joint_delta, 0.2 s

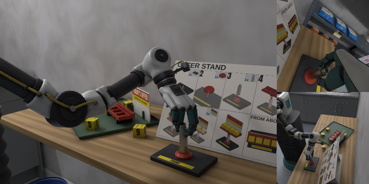R joints 40 21 67 -22 -108 85, 497 -504 102, 0 0 -100, -27 -96 0, 26, tips 14 26 124, 24 66 126, 5 67 125, -10 42 56, -22 42 51. Torso joints 389. Base. Camera -181 -928 424, 73 64 -25, 65 -76 -4

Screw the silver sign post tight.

R394551667610593286501t500500500i500501500m500500500r500499503l500499503 B500500500
